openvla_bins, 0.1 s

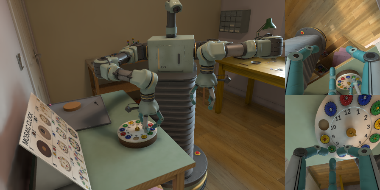R 32 155 925, 6 92 39, 32 -39 86, 24, tips 0 -20 133, 18 10 133, -17 10 133. L 294 36 950, 6 92 39, 24 37 -90, 80, tips 0 48 147, 42 -24 147, -41 -24 146. Base. Camera 1368, -6 -92 -39

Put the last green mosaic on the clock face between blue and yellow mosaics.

113 121 132 128 129 129 43 128 128 128 128 128 128 128 128 128 128 128 128 128 128 128 143 128 128 128 128 128 128 128 128 128 128 128 128
